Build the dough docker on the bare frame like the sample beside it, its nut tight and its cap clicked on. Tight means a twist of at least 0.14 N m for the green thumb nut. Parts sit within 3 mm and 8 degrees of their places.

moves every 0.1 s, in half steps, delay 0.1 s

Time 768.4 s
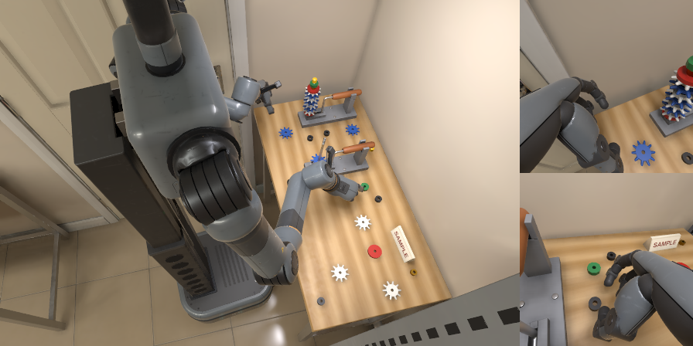C560 R569771388507590542590512459018t517522607i526570609m506544575r487540567e507695302 L504741458541591499523489403036t517490613i527418614m506457575r487460567e402683443

L494496508
hold
hold
hold
R506524511
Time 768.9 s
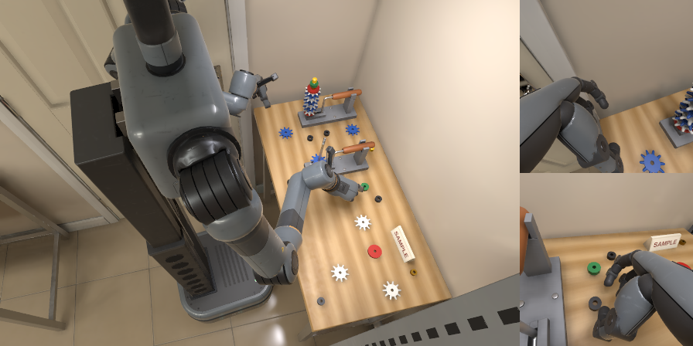C560 R569772388507590542590512459018t517522607i526570609m506544575r487540567e507695302 L501740461541591500527488405036t517490613i527418614m506457575r487460567e400681443

R509548520
R507548517
R504534505
R500520500
R499512498t501503500i500497500
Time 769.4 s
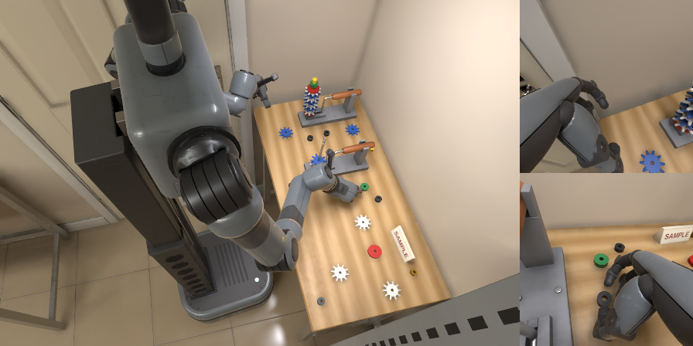C560 R571781391507590542590512459018t517522607i526570609m506544575r487540567e507696310 L501740461541591500527488405036t517490613i527418614m506457575r487460567e400681443

Rt500505500i499495500
R498504501
Rt500503500i500495500
R500504500i499496500
Rt500502500i499496500
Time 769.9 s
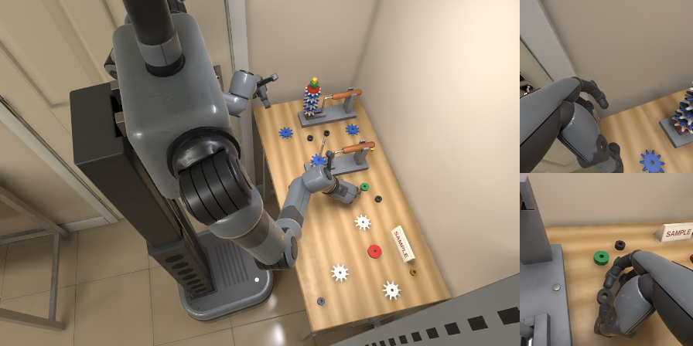C560 R571782391507590542590512459012t517526608i526566609m506544575r487540567e507696311 L501740461541591500527488404036t517490613i527418614m506457575r487460567e400681443

Rt500502500i500496501
R497500499t500500499i500499500
R497490499t501502499i500498499m500500498r500500498
R500474500t501505498i500496497m500500497r500500497
R500448500t501503499i500498499e508496472
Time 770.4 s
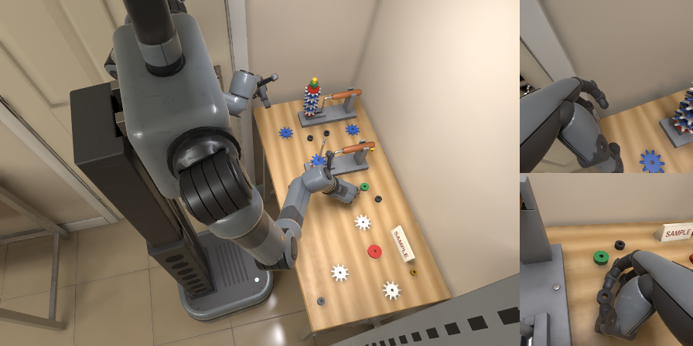C560 R571782391507590542590512459009t517527607i525562609m506544574r487540566e507696310 L501740461541591500527488405036t517490613i527418614m506457575r487460567e400681443

R497426499t500502500i500498500m500500497r500500497e508494464
R491410499i500497500m500500497r500500497e501494462
R484400497500502500500t500503499i500496498m500500497e497494463
R476398497m500500497r500500497e495494466
R468400498500502500500t501504499i500495498m500500497e492496473
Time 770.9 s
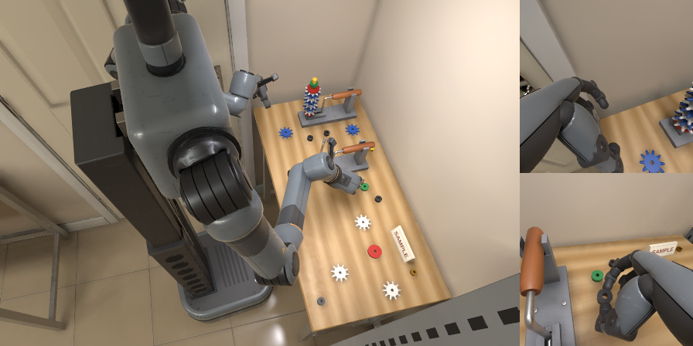C560 R569764391507590542590512459008t517528608i525562609m506544570r487540562e507695301 L501740461541591500527488405036t517490613i527418614m506457575r487460567e400681443

R455404495t501505499m500500497r500501497e486500477
R446408496498502501500t501505498i499494497m500500497e482502483
R439416498498502501500m500500497r500501498e481504491
R433420508500502500500t501506498i499493497m500501498r500501498e480506504
R436432529500502500500r500501499e486512530
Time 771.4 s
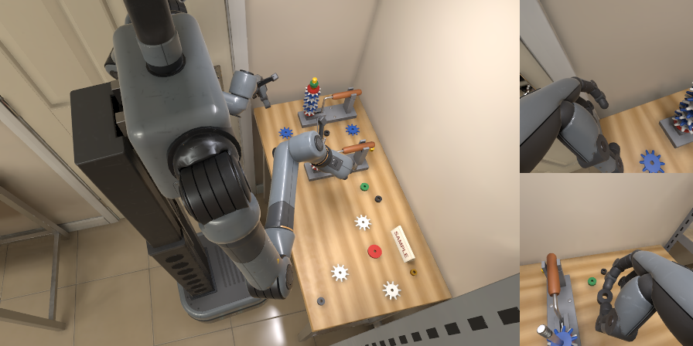C560 R558737390508591542589512457008t517529607i525562609m506544565r487541558e503695295 L501740461541591500527488405036t517490613i527418614m506457575r487460567e400681443

R447442550e497516556
R471466560500502500500e505512563
R494490554t501505499i499494497
R502502533t501503499i500496498
Ri500497498m500500501r500500501
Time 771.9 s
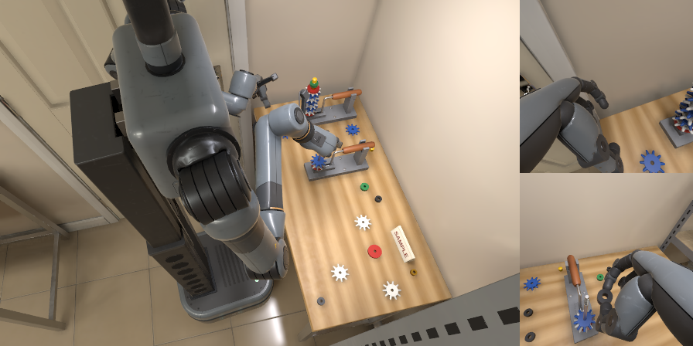C560 R545723402509591542589512455008t517529607i525561609m506545564r486542557e502697307 L501740461541591500527488405036t517490613i527418614m506457575r487460567e400681443

Rt501502499m500499502r500500502
Rm500499503r500499502
R500500500r500499502
hold
R503500503
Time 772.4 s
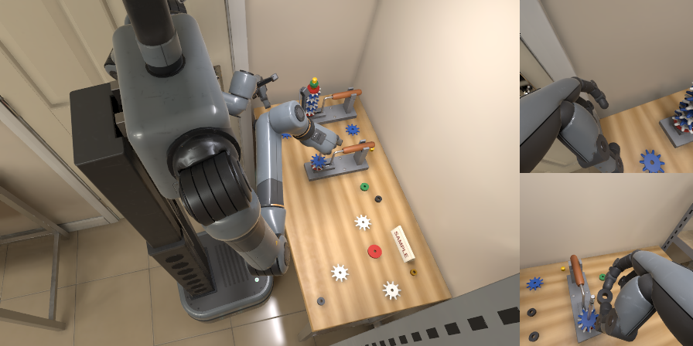C560 R546723403509590542589512455008t517529607i525562609m506544566r487542559e502697308 L501739461541591500527488404036t517490613i527418614m506457575r487460567e400681443

R503502501
hold
hold
hold
hold
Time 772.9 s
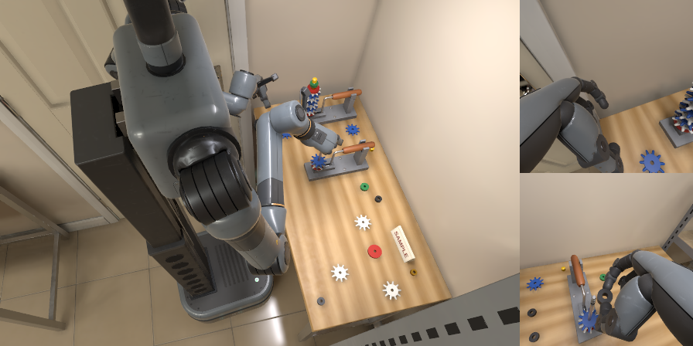C560 R546724403509590542589512455008t517529607i525562609m506544567r487541560e503697308 L501740461541591500527488405036t517490613i527418614m506457575r487460567e400681443

R509506514503500495500
R514512525506500492500
R510512520506500494500
R504510505
R499510498
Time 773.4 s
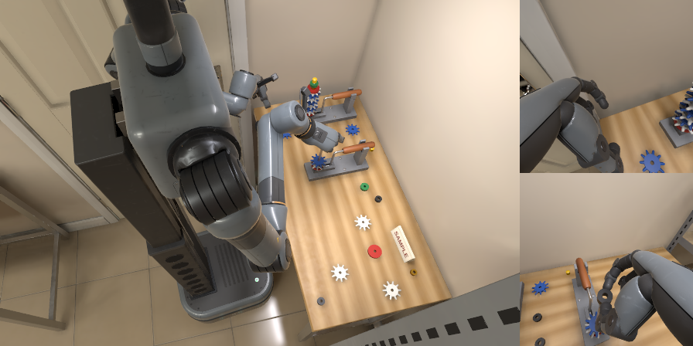C560 R548725407512589544589510456008t517529607i525562609m506544567r487541560e503697310 L501740461541591500527488405036t517490613i527418614m506457575r487460567e400681443

R499510498
R500512500
R500518500
R498536501
R499558503e499500496
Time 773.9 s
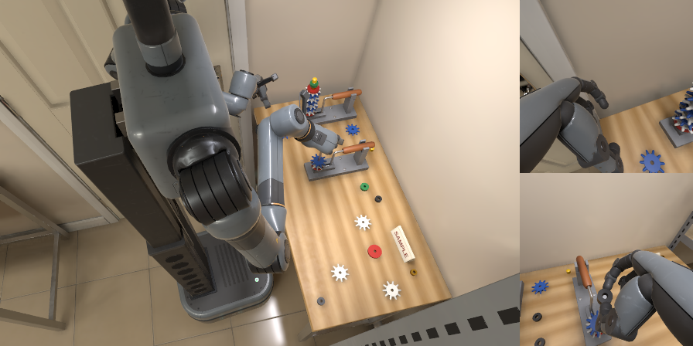C560 R548729407512588545589510456008t517529607i525562609m506544567r487541560e503698309 L501740461541591500527488405036t517490613i527418614m506457575r487460567e400681443

R499578503e499500498
R501590502t501502500i500495498m500500501e497502503
R501596502t501503500m500501500e494502508
R499594503t501504499i500494497m500500499r500501499e495502512
R498566501t501505498m500500498r500501498
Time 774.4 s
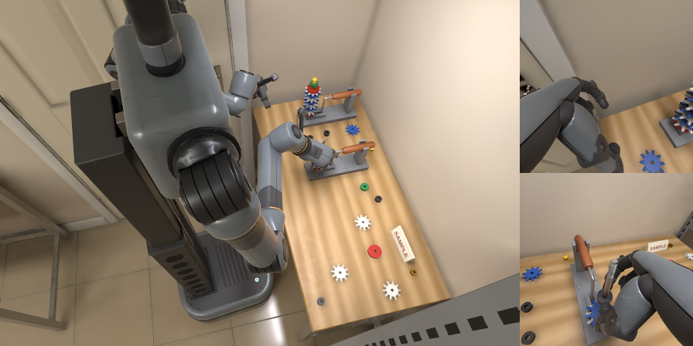C560 R548751407513589545589510456008t517528608i525562609m506544567r487541560e502698310 L501740461541591500527488405036t517490613i527418614m506457575r487460567e400681443

R498534501t501504499i500495498
R499514498t500501500i500498500m500501500r500499500
R499506498t500499500i500501500m500500501r500499502
Rt500498500i500501500
Rt500498500i500502500m500500501r500500501
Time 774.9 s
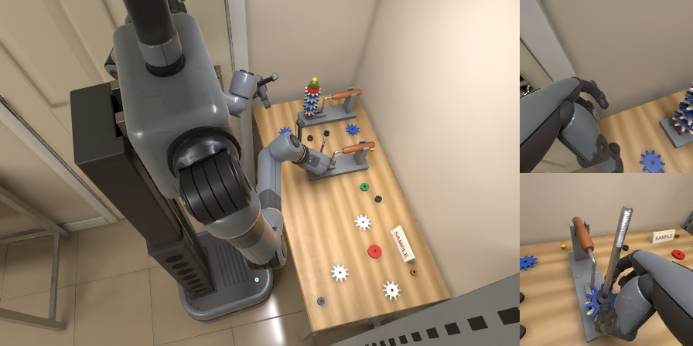C560 R548761408513588545589510456009t517528608i525562609m506545566r487542558e501698312 L501740461541591500527488405036t517490613i527418614m506457575r487460567e400681443

R502500499t500497500i500503499
Rt500495500i501506500m500500502r500500501
R500500500t500496500m500499504r500499504
Rt500499500m500500505r500499505
Rm500500505r500499505
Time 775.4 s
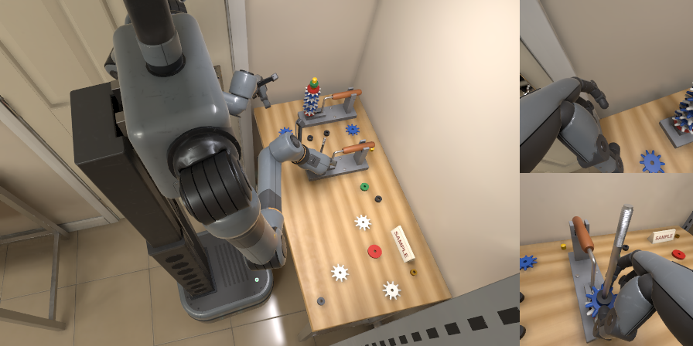C560 R548761407513589545589510456017t517522608i526568609m506544569r487541561e501698312 L501740461541591500527488405036t517490613i527418614m506457575r487460567e400681443

R497500499m500500504
Rr500500502
hold
hold
R495490477
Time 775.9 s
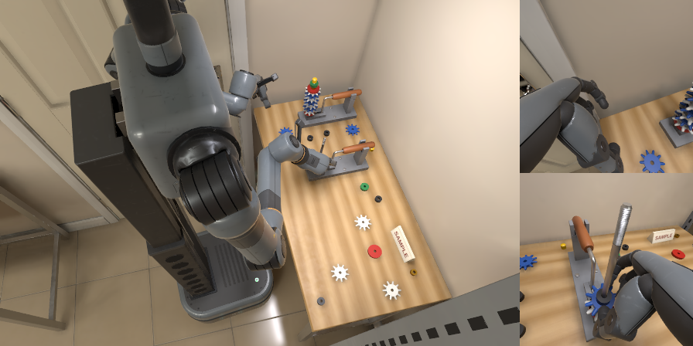C560 R548761407513589545589510456017t517523608i526569609m506544574r487540566e501698312 L501740461541591500527488405036t517490613i527418614m506457575r487460567e400681443

R493480452t500498500i500503500
R507482429500504500500t500492500i501508500e498490434
R527488414498506501500t500489503i501511503e503484430
R545494410498508501500e504482434
R558498410498510501500e508480439
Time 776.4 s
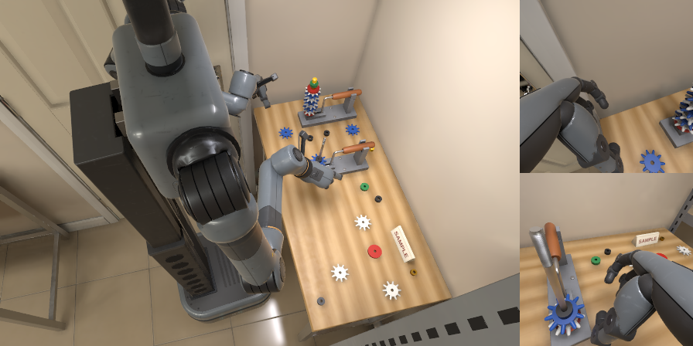C560 R549757393513589544588510453028t517516609i527576610m506544574r487540567e500696298 L501740461541591500527488405036t517490613i527418614m506457575r487460567e400681443

R565502412496510501500t500499501e510478444
R569504413496510499500e512476452
R568508416497510499500e512476458
R568516418497510499500e512478465
R568530424497510499500e514484479
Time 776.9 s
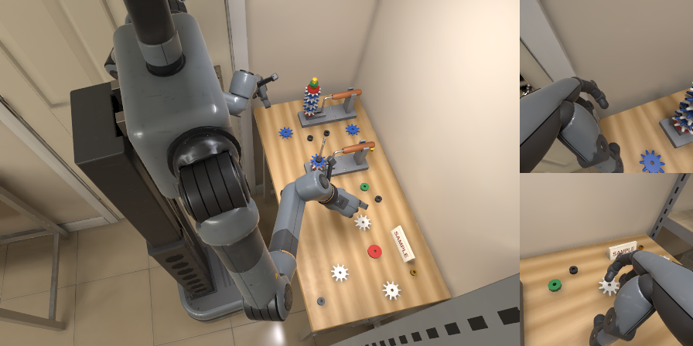C560 R568758367518590540583509445034t517512611i527580612m506544574r487540567e502690284 L501740461541591500527488405036t517490613i527418614m506457575r487460567e400681443

R567542435497510499500e515492495
R551554461498508501500e514504517
R532554488497506499500e510512531
R511534501
R501510502
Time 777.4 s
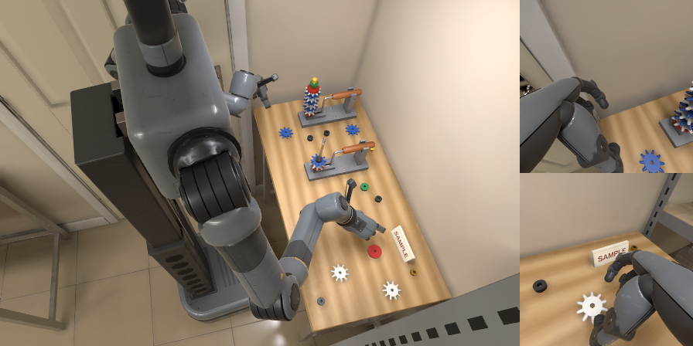C560 R582771355521590537579507439034t517512611i527580612m506544574r487540567e506689284 L502740461541591500527488404036t517490613i527418614m506457575r487460567e400681443

hold
hold
R508522512
R514544523
R508546518
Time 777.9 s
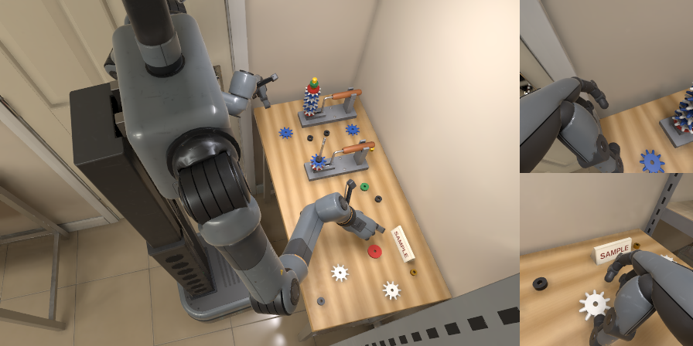C560 R583774357521590537579507439034t517512611i527580612m506544574r487540567e506690287 L501739461541591500527488404036t517490613i527418614m506457575r487460567e400681443

R502536508
R499526503
R499518498t500503497i500497497
R500512500t500505497i499495497
Rt500505497
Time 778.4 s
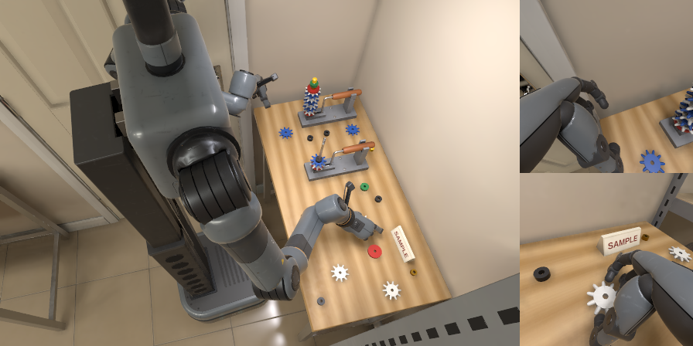C560 R584782358522590537579506439032t517513610i527579610m506544574r487540567e507693294 L501739461541591500527488405036t517490613i527418614m506457575r487460567e400681443

R500506500499500503500t500505499i500495500
R500504500t500501500i500498500
R500500500t500504500i500496499m500500498r500500498
R500494500t500505500i499494499m500500497r500500497e506496494
R500488500m500500497
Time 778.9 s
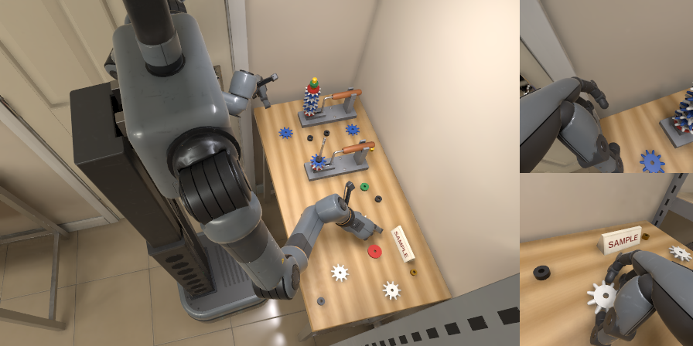C560 R584782359521591537579507439029t517515609i527578609m506544573r487540566e507693295 L501740461541591500527488405036t517490613i527418614m506457575r487460567e400681443

R502482499t501505499m500500497r500500497
Rt502506498i500495498m500500497r500500497
Rm500500497
Rm500500497r500500497
R500498500
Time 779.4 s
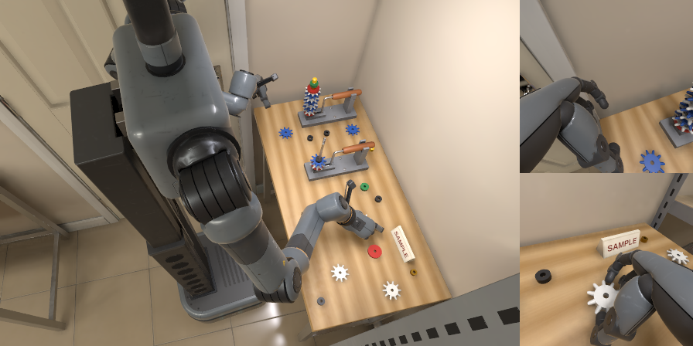C560 R584779359521591537579507439029t517515608i527578609m506544568r487540561e508692293 L501740461541591500527488405036t517490613i527418614m506457575r487460567e400681443

Rt501505499m500500497r500501497
hold
R500496500t501506499i500493498m500500497r500501498
R498478507t501508498i499491497m500501498r500501499
R495456516500496500500t501509498r500501499
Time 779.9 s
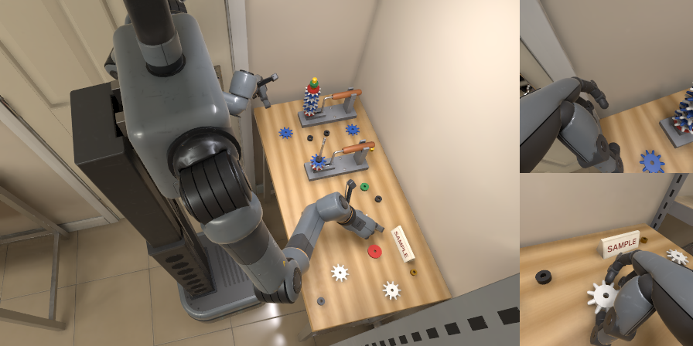C560 R584779359521591537579507439029t517515608i527578609m506544565r487541558e508692293 L501740461541591500527488405036t517490613i527418614m506457575r487460567e400681443

R485434532500492500500i499490497r500501499
R474418544500488500500e505488477
R465412549500486500500e508488479
R459414549500484500500e503492482
R451416545500484500500e498494486
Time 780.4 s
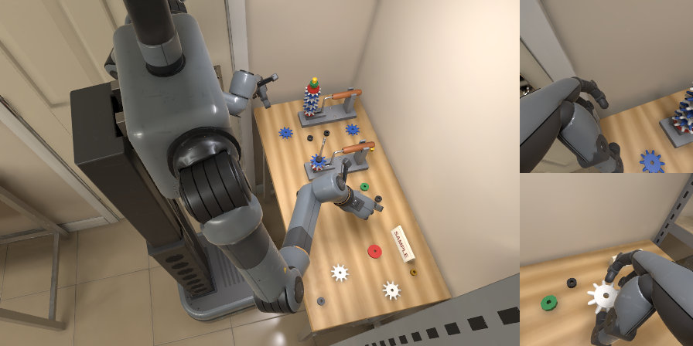C560 R579760368518591538583507445030t517515608i527578609m506545564r486543556e508690287 L501740461541591500527488405036t517490613i527418614m506457575r487460567e400681443

R446416540500486500500e496494487
R438420536500486500500e496496489
R435424533500486500500e495498491
R431426534500484500500e495502497
R430430537500484500500e495504506
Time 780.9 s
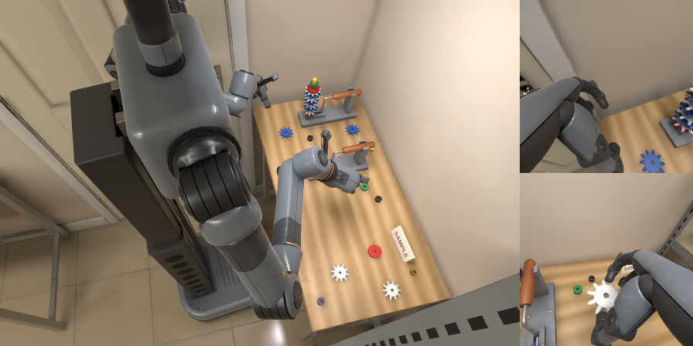C560 R561736380512591541591507459030t517515608i527578609m506545564r486543556e507689284 L501740461541591500527488405036t517490613i527418614m506457575r487460567e400681443

R432438549500486500500e500512525
R440450561500486500500e505516542
R464472564500488500500e511516549
R486490557e513512546
R500500532501498502500
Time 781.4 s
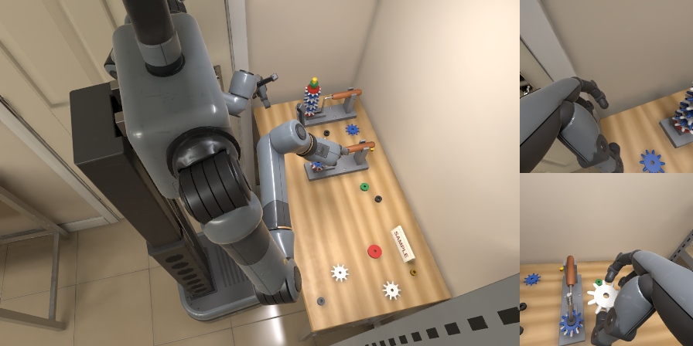C560 R546723393507591542595506470030t517515608i527578609m506545564r486543556e508692292 L501740461541591500527488405036t517490613i527418614m506457575r487460567e400681443

hold
R499500498
hold
hold
hold
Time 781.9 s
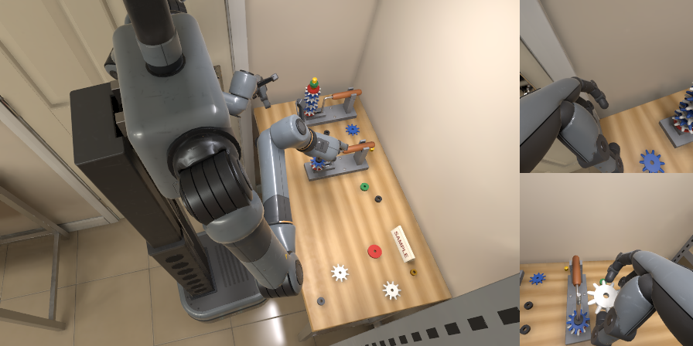C560 R546723397506591542595507471030t517515608i527578609m506545564r486543556e509693296 L501740461541591500527488404036t517490613i527418614m506457575r487460567e400681443

R503500501
hold
hold
Rt503509498
hold
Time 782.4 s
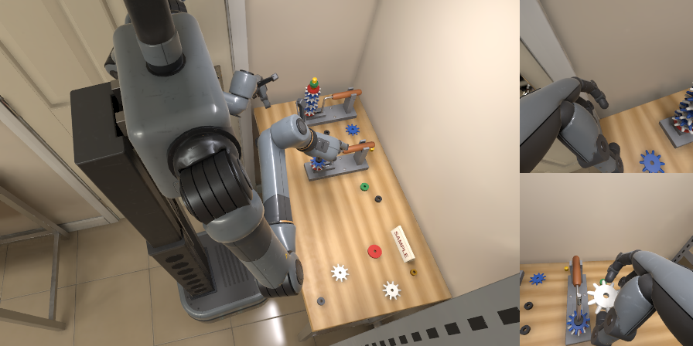C560 R546724397506591542595507471030t517515608i527578609m506545564r486543556e509693296 L501740461541591500527488405036t517490613i527418614m506457575r487460567e400681443

hold
R506506540503500501500t502510498i499489497
R510510572507500502500
R505508557
R502506520
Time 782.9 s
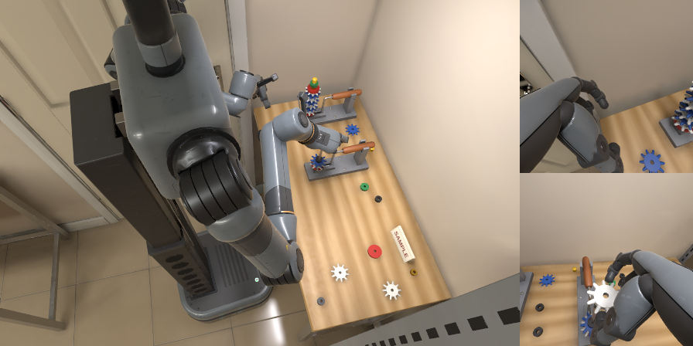C560 R548725406505589544595509471030t518515609i527578609m506545564r486543556e510694303 L501740461541591500527488404036t517490613i527418614m506457575r487460567e400681443

R500506500
R499506496
R499508496
R500508500e505498496
R501512502
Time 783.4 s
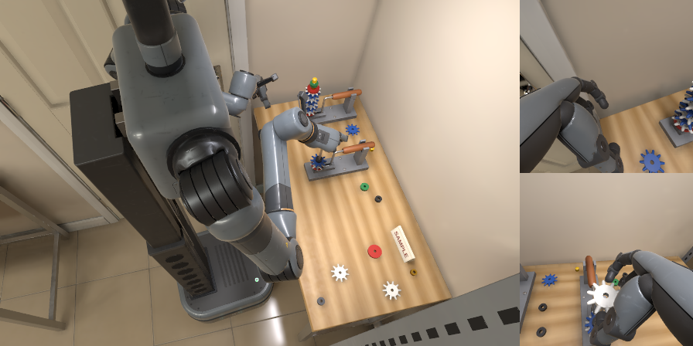C560 R548727407505589545595509471030t518515609i527578609m506545564r486543556e510694305 L501739461541591500527488404036t517490613i527418614m506457575r487460567e400681443

R501518502
R500534500
R498552501
R498570501e494504500
R499584503e494502502
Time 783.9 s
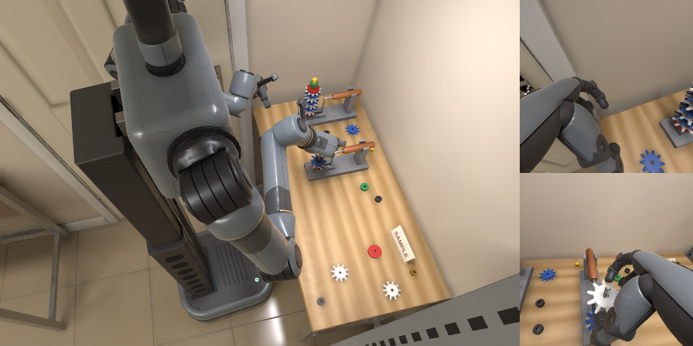C560 R548735407505589545595509471030t518515609i527578609m506545564r486543556e509695304 L501740461541591500527488405036t517490613i527418614m506457575r487460567e400681443

R501590502e492504507
R499586503501498502500e491506511
R498560501e494504508
R500532500500500500500t501508498i499492498e498502507
R500514500t501503499i500497499
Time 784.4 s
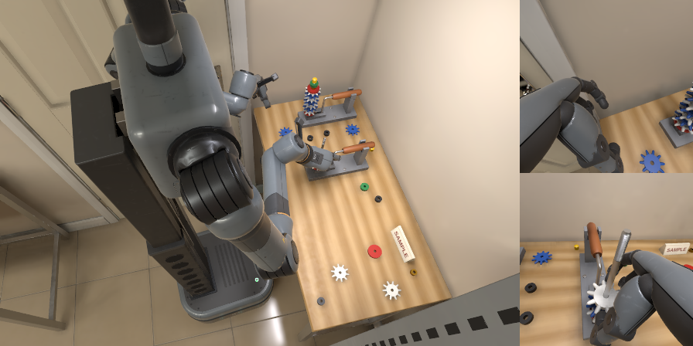C560 R548756408504589545595510471030t518515609i527578609m506545564r486543556e507696306 L501740461541591500527488405036t517490613i527418614m506457575r487460567e400681443

R500506500t500499501i500500501
R500502500t500498502i500501502
Rt500498503i500502503
Rt500497503i500504504m500499503r500499503
Rm500500506r500499505
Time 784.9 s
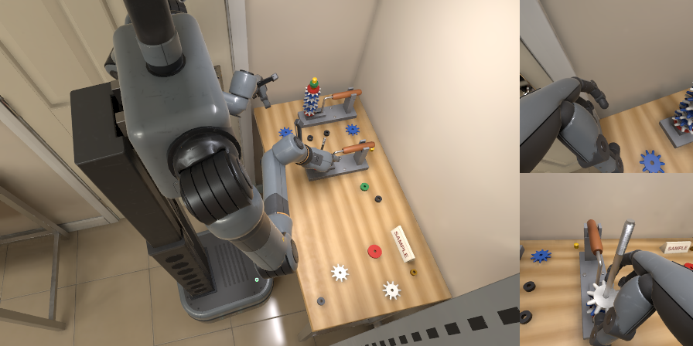C560 R548758408505589545595509471032t517513610i527579611m506545564r486543556e507696307 L501740461541591500527488405036t517490613i527418614m506457575r487460567e400681443

Rt500498502m500500506r500500506
Rm500500506r500499506
R499500498m500500505r500499505
Rm500499504
Rr500499502
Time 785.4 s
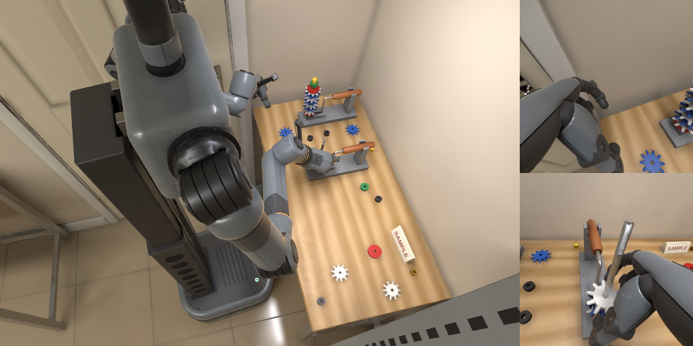C560 R548758408505589545595509471036t517511613i527582614m506544573r487541565e507696307 L501740461541591500527488405036t517490613i527418614m506457575r487460567e400681443

hold
Rm500500501
hold
R499490490
R495474472
R506472454t500505494i500494495
R531484440500502500500t500511494i499488495
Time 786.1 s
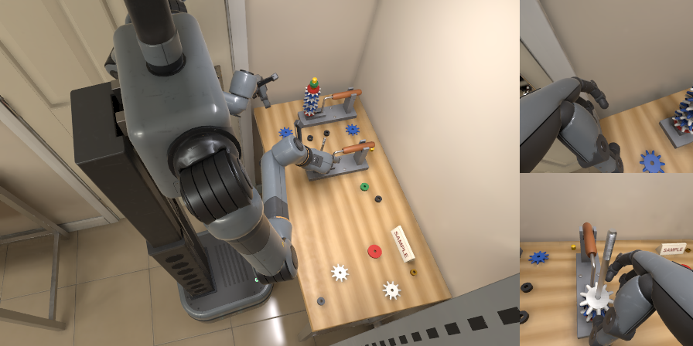C560 R547755404505589545595509471035t517511613i527582614m506544575r487540567e506696304 L501740461541591500527488405036t517490613i527418614m506457575r487460567e400681443

R557494440501504502500t500501500i500498500e519480454
R571502446499506503500t500503500i500498499m500500498r500501498e527478466
R582506455498506501500t500504499i500496499m500501500r500501500e526480477
R585508458498506501500t500505497i500499497m500500501r500500501e526482483
R585510458499506503500t500500498i500498499m500500501
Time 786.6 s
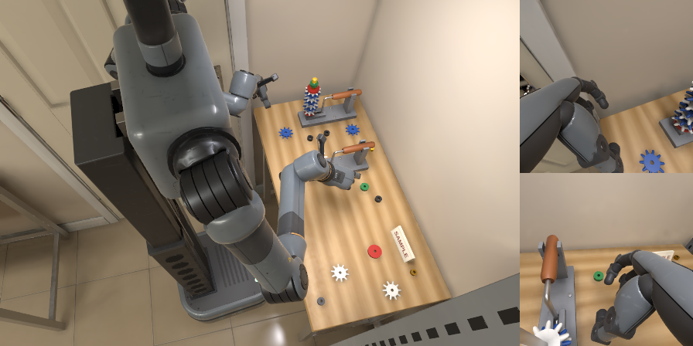C560 R565754389506590544594510467022t517520609i526573610m506544574r487541566e511691293 L502740461541591500527488404036t517490613i527418614m506457575r487460567e400681443

R586512460499506503500t500501499
R584518461498506501500t500502499i499495499m500500499r500500499
R585522465498506501500t500501500i500498500m500500499r500500499e528486508
R583532470498506501500t500501500i500498500e529488518
R577546478500506500500t500505499i499496499m500500498r500500498e525496534
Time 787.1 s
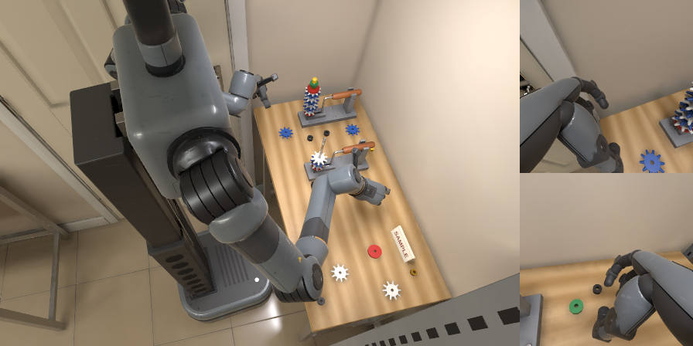C560 R585758379506590543592511462019t517522607i526570608m506544574r487540566e518687292 L501739461541591500527488404036t517490613i527418614m506457575r487460567e400681443

R558554490501504502500t500501500i500499500m500500501r500500501
R534554502498504501500i500501500r500500501
R514540506i500503501
hold
R498504501
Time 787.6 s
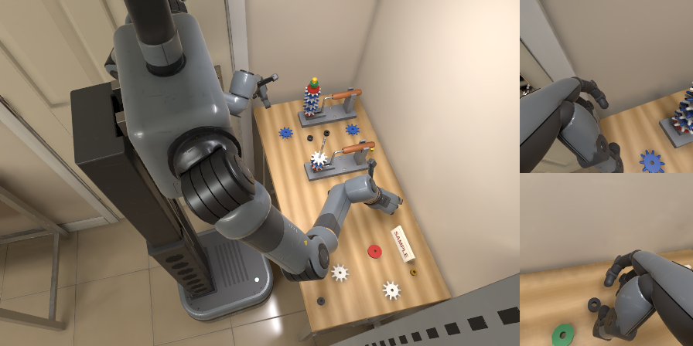C560 R599771377507591541590512459017t517523607i526570609m506544575r487540567e522687303 L501740461541591500527488405036t517490613i527418614m506457575r487460567e400681443

hold
hold
hold
R504524511
R507546521
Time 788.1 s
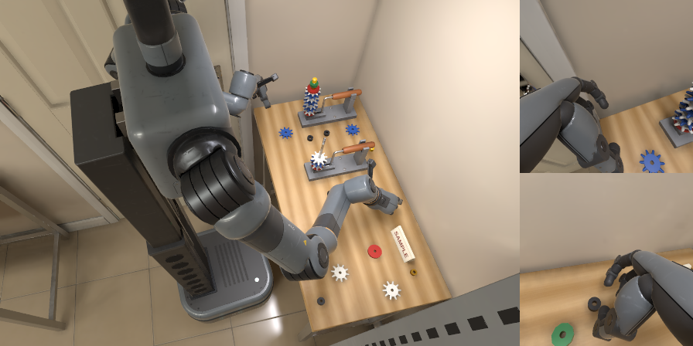C560 R599772377507591542590512459018t517523607i526570609m506544575r487540567e522688303 L501740461541591500527488404036t517490613i527418614m506457575r487460567e400681443

R505546517
R502534508
R500520500
R499512498t500502500i500497500
R499506498t500505500i500495500
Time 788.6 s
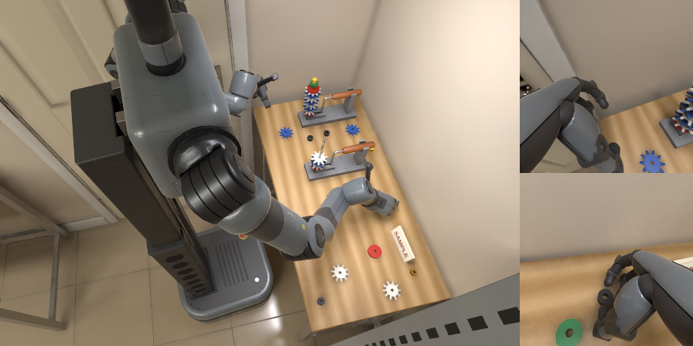C560 R600782380507591542590512459018t517523607i526570609m506544575r487540567e521689314 L501740461541591500527488405036t517490613i527418614m506457575r487460567e400681443

hold
R498504501501500502500i500495500
Ri500495500
Rt500501500
Ri500500501
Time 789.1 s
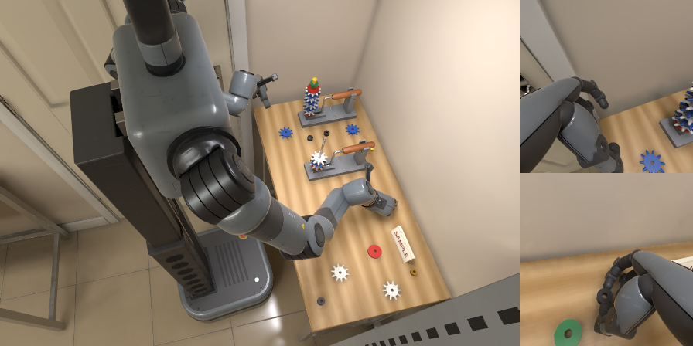C560 R600782380507591542590512459010t517528607i526564608m506544575r487540567e521689315 L501740461541591500527488405036t517490613i527418614m506457575r487460567e400681443

R498502501i500499500m500500499
R498490501t501502499i500497499m500500497r500500498
R496474501t501504498i500495498r500500497e506494473
R488452508t500502499i500497499m500500497e506492460
R474434517m500500497r500500497e501494456
R456424527500502500500t500502500i500497499m500500497r500500497e495498458
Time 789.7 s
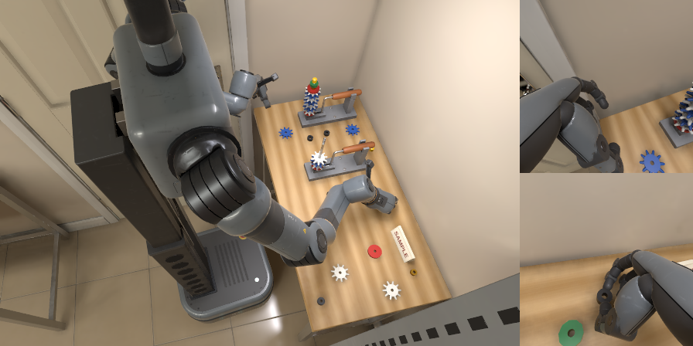C560 R599776381507591542590512459008t518528607i525562609m506544572r487540564e522689310 L502740461541591500527488405036t517490613i527418614m506457575r487460567e400681443

R443418533t501503500i500496499m500500497
R434420529t501504499m500500497r500500497
R429422527i500495498m500500497
R424426520500502500500t501505498m500500497r500501497e483504474
R423426514t501506498i500494497m500500497e485504478
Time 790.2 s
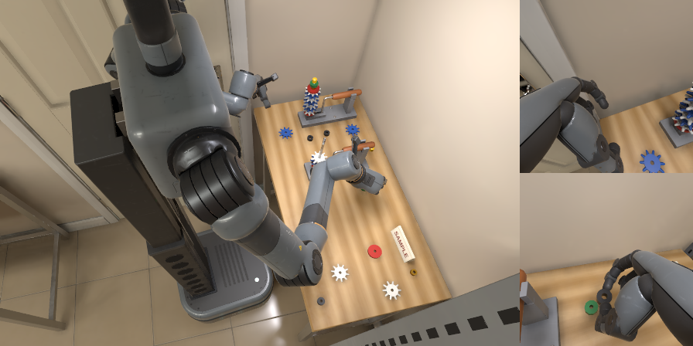C560 R586757388508591542590512458008t517528608i525562609m506544568r487540560e518689300 L501740461541591500527488405036t517490613i527418614m506457575r487460567e400681443

R419426511500502500500r500501498e479506481
R418430507t501506498i500493497m500501498r500501499e476508484
R416430506r500501499e476508489
R414432508501502502500e476510497
R417436518e481514514
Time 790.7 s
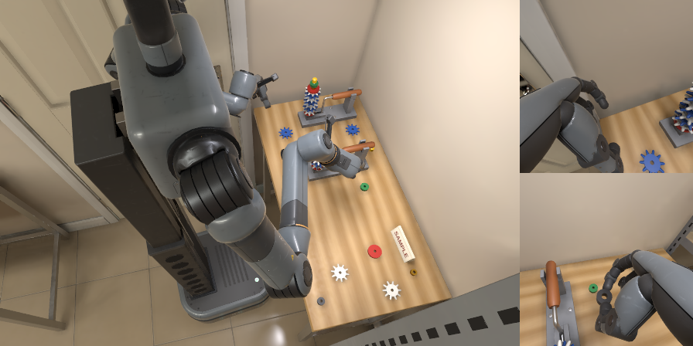C560 R564737391509590542589512457008t517529607i525562609m506545564r487542557e512691295 L501740461541591500527488405036t517490613i527418614m506457575r487460567e400681443

R426442530e487516533
R453466544e497514549
R482488550
R498498534t501505498i500494497
R502500512500500500500t501503499i500496498
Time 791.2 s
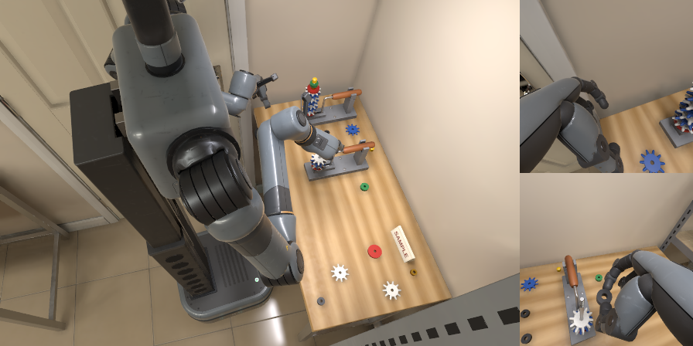C560 R546723400509590542589512456008t517529607i525562609m506545563r487542557e510694303 L501739461541591500527488405036t517490613i527418614m506457575r487460567e400681443

Ri500497498m500499502r500500501
Rm500499503r500500502
hold
Rm500500502r500499502
R502504512502500499500
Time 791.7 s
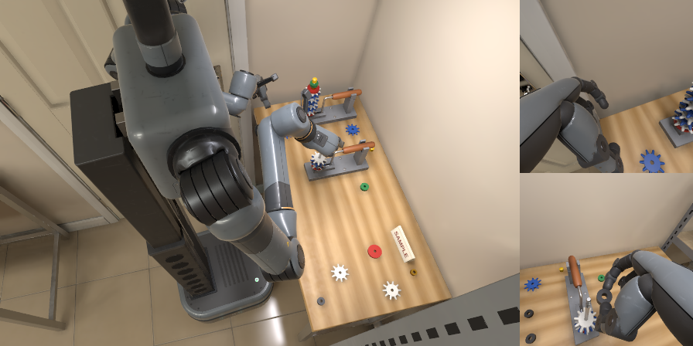C560 R547723401509590542589512456008t517529607i525562609m506544566r487542558e510694305 L501739461541591500527488404036t517490613i527418614m506457575r487460567e400681443

R507512529508500499500
R508514531510500499500
R505510515i500496498
R501508504
R500508500
